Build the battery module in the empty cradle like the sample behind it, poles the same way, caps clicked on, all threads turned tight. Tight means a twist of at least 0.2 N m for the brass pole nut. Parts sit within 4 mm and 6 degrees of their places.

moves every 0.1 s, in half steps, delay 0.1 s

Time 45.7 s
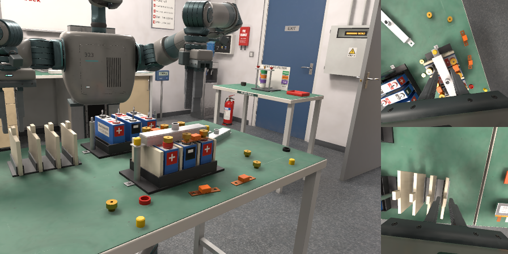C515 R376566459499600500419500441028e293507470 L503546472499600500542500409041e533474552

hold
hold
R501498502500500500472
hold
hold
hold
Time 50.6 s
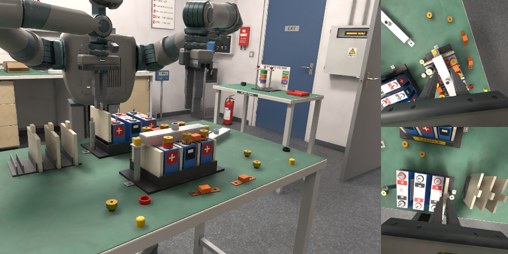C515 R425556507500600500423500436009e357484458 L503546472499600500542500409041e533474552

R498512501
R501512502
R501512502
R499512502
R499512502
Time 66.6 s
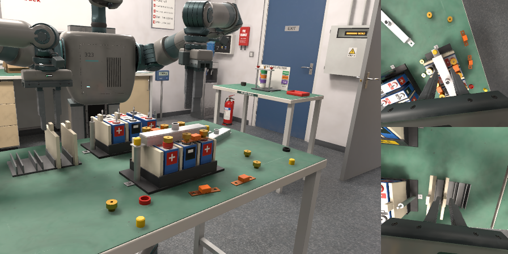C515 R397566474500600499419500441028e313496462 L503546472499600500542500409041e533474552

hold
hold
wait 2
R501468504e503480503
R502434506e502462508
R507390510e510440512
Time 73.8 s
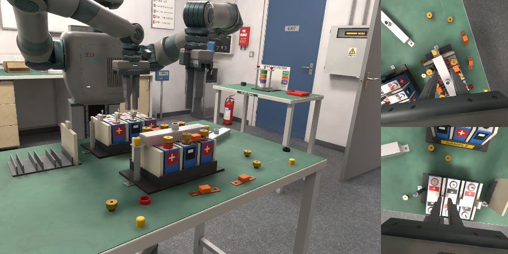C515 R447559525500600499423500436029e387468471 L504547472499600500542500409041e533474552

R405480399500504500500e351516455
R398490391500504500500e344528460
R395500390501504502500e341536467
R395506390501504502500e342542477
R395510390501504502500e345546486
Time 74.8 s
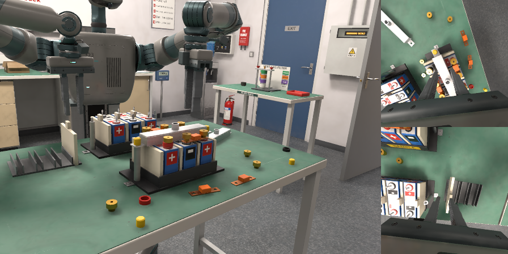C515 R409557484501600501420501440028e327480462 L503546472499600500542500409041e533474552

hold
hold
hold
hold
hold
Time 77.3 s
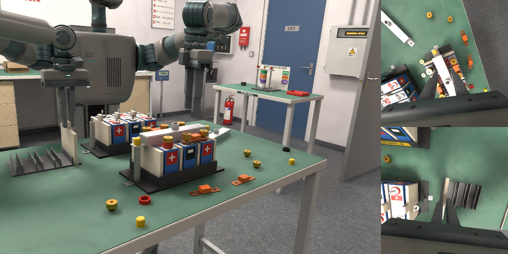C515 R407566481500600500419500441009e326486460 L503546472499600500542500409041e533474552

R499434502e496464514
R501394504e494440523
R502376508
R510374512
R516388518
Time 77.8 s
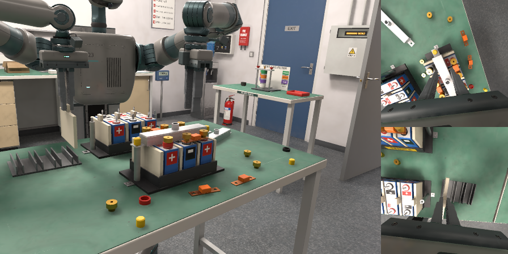C515 R407550482500600500419500441009e324478464 L503546472499600500542500409041e533474552

R525406528498498501500e531444518
R534420538
R544434549
R553444559500498500500
R566460572e583454512
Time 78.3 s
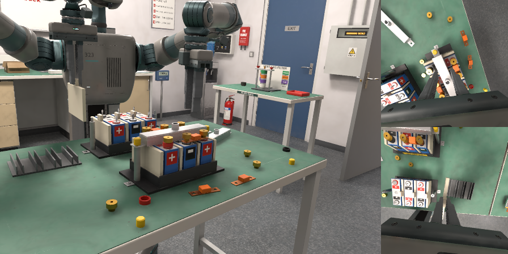C515 R413532488500600500420499440009e330466468 L503546472499600500542501409041e533474552

R577470583e599452516
R592478597500498500500e620450522
R602484609500496500500e634454528
R609486617e643456536
R609486617501496498500e641462545
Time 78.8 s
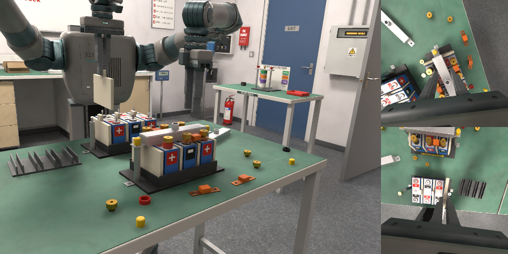C515 R431527506499600500421499439009e352455472 L503547472499600500542501409041e533474552

R603488613501496498500e634468549
R596494605e624476552
R584504592e611486548
R572516579501498498500e596498542
R559532564e583508531
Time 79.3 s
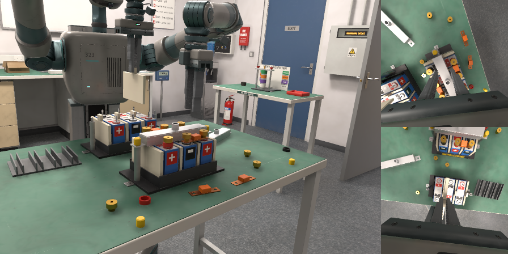C515 R452526528499600500422499437009e380448483 L504546472499600500542500409041e533474552

R548548554
R536566541500498500500
R526580532
R515596521e551540497
R507604510e543544491
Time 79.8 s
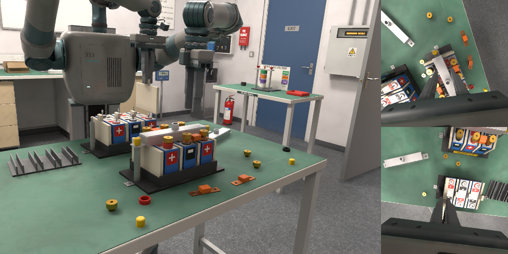C515 R462538538499600500423499436009e396451488 L504546472499600500542500409041e533474552

R499594504e534540488
R496574501e526536488
R496544501
hold
hold
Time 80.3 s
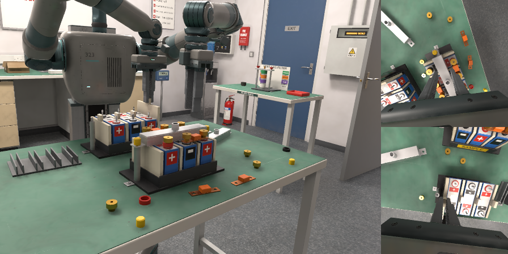C515 R462555539499600500423499436009e403458487 L504547472499600500542500409041e533474552

hold
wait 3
R496498499
hold
hold
hold
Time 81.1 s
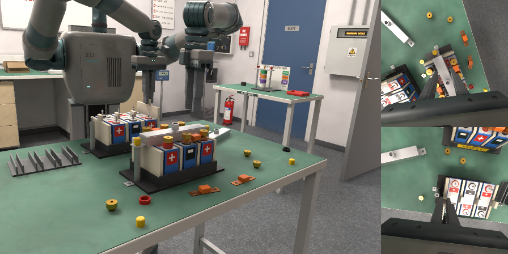C515 R462556539499600500423500436009e403458487 L504546472499600500542500409041e533474552

hold
R498500501
R498504501501500498500
R498508501
R496510501
R496512501
R496512501
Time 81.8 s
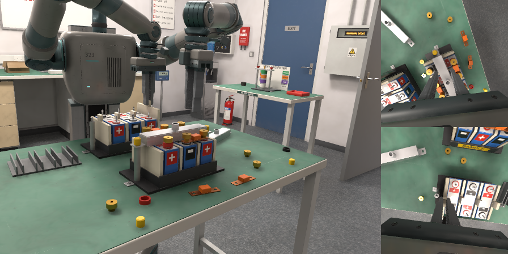C515 R462557539500600501423501436009e403459486 L504547472499600500542500409041e533474552

R498514501
R498512501
R498512501
R496512501
R496512501
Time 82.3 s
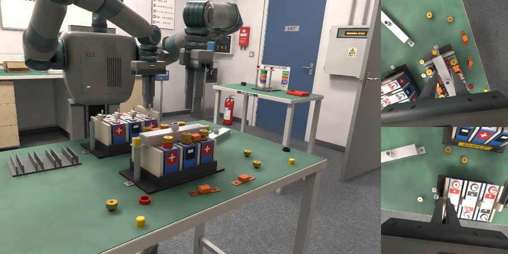C515 R462560539500600501423501436009e404461485 L504547472499600500542500409041e533474552

R496512501
R498512501
R498512501
R498512501
R496512501
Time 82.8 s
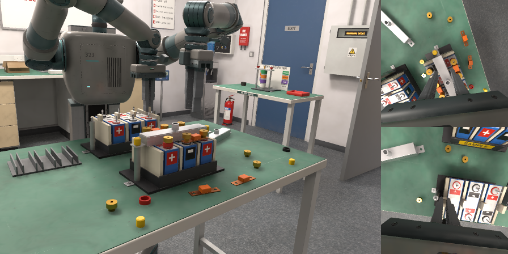C515 R462563539500600501423501436009e405462485 L504546472499600500542500409041e533474552

R496512501
R496508501
R498506501
hold
R498502501500500500510
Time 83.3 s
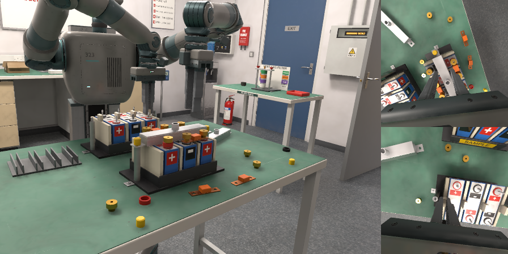C515 R462566538500600501423501436009e406464485 L504546472499600500542500409041e533474552

R498500501500500500509
hold
hold
hold
hold
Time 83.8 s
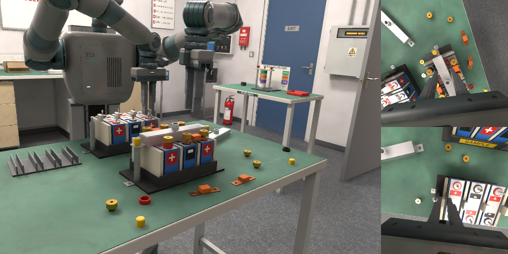C515 R462566538500600501423500436018e406464485 L504546472499600500542500409041e533474552

R496476501e489484503
R494454495e477476501
R487442471499502498500
R477446438499504498529
R465456400500506500500
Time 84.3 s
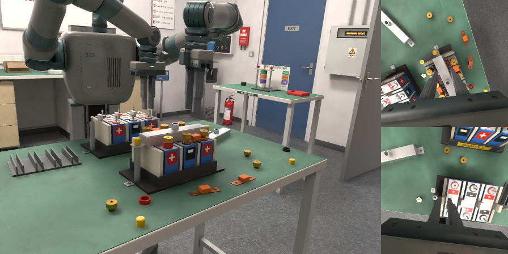C515 R462560536500600500423501436018e403461485 L504546472499600500542500409041e533474552

R457466371500508500500
R450474354500508500500e387516438
R448480349498508501500e385518443
R445482347498510501500e389520450
R447484347498510501500e395526457
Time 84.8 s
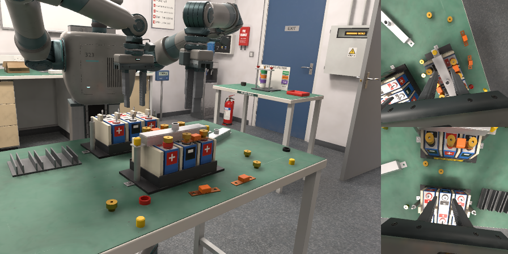C515 R453553508501600501420501441047e381462473 L503547472499600500542500409041e533474552

R447484345498510501500
R447486347498510501500
R447486347498510501500
R447484347498510501500e429528480
R449484346498508501500e438526483
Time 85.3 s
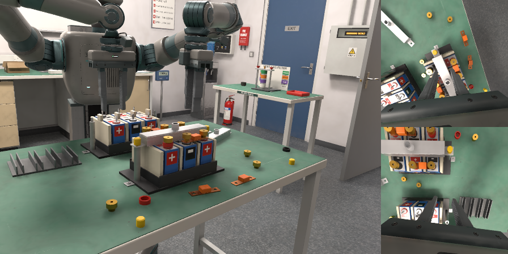C515 R442550476501600501415501447047e360468465 L503547472499600500542500409041e533474552

R449484346498508501500e450526486
R449484346496508501500e460528487
R450484350496510501500e472526490
R457486371496508501500e485520492
R465488398498506501500
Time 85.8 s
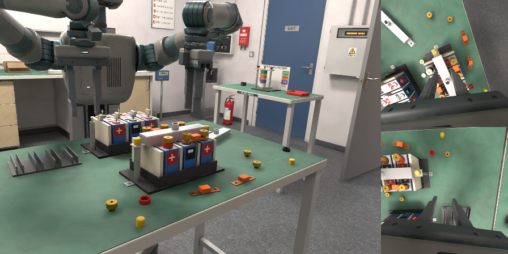C515 R431547444500600500412501452047e348473462 L503547472499600500542500409041e533474552

R480490439498504501500
hold
R498496494
hold
hold
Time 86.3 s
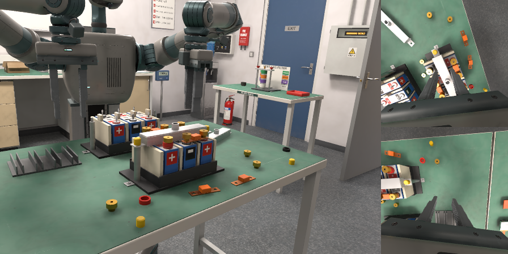C515 R428546433500600500411500454047e347475461 L503546472499600500542500409041e533474552

hold
hold
hold
R501498504
hold
R501498504
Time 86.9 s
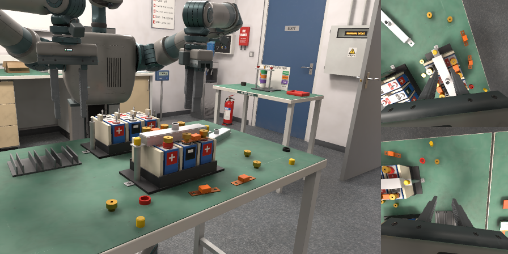C515 R428546433500600500411500454047e347475461 L503546472499600500542500409041e533474552

R501498504
hold
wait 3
L508506470
L518514436
L530522399
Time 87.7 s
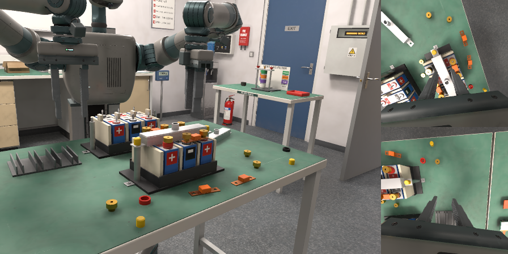C515 R428546434500600500411500454047e347475461 L504547470499600500542500409041e533474552

L534524379499500498500
L534530383
L528540400
L524564422
L519590440
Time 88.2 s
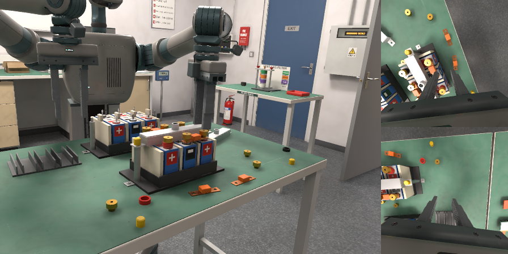C515 R428546433500600500411500454047e347475461 L510553447499600501542501409041e519484534

L518620449
L516640456
L512636463
L508614472
L504572484
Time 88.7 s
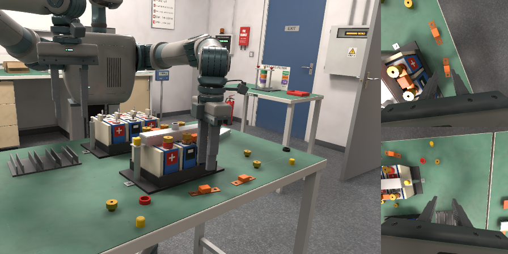C515 R428546433500600500411500454047e347475461 L514579436499600501542501409041e508503522

L503534495
hold
hold
hold
hold
hold
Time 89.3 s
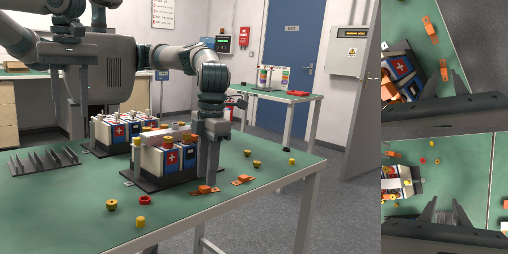C515 R428546433500600500411500454047e347475461 L514586434500600500542500409041e504510519

hold
L498498509
hold
L498498509
hold
hold
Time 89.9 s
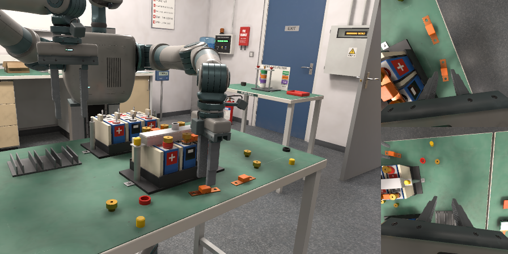C515 R428546433500600500411500454047e347475461 L514586435500600500542500409041e505510520

hold
L497516505
L497532505
L497540505
L497532505
L499520504
